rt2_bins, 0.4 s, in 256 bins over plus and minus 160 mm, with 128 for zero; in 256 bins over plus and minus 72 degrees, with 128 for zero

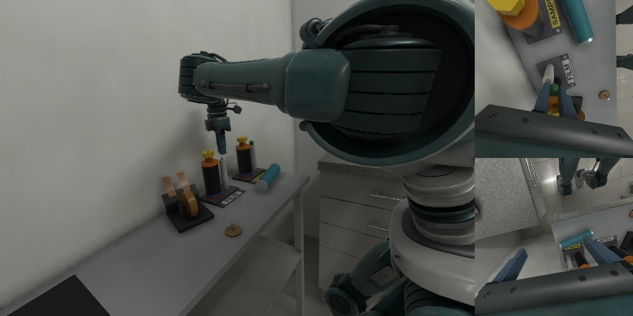R 304 -285 317, 0 0 -100, 0 100 0, 110. L 542 -44 169, 0 1 -100, -86 51 1, 18. Base. Camera 15 519 385, 60 -74 -31, -79 -60 -11

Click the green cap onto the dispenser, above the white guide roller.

0 128 128 128 128 128 128 0 135 125 123 128 128 128 255 128 128 128
